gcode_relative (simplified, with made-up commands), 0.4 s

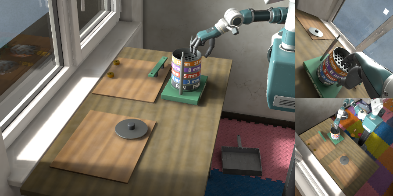R 411 -292 190, 21 8 -97, 89 40 23, 41, tips 15 18 124, 25 73 125, 6 74 126, -10 40 61, -22 40 56. Base. Camera 190 1451 1052, 22 -81 -54, -96 -27 0

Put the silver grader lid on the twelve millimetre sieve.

G91 G1 X20.5 Y11.2 Z51.7 A-0.2 B1.1 C-3.8 S53.8
M100 (index) -0.1 2.3 0.2
M100 (middle) 0.0 2.1 -0.1
M100 (ring) 0.1 0.8 3.4
M100 (little) 0.6 -0.8 2.7
